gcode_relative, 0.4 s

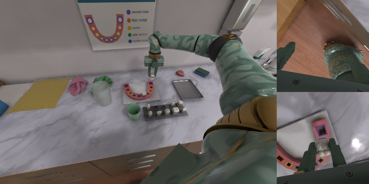R 540 -464 114, 0 0 -100, -60 -80 0, 28. L 406 336 56, 0 0 -100, 0 -100 0, 110. Base. Head -38 45. Camera 159 -50 507, 56 -43 -71, -61 -79 0

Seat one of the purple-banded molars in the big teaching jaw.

T1 G91 G1 X5.3 Y-3.1 Z-29.9 A-0.2 B-0.1 C2.6 S19.7
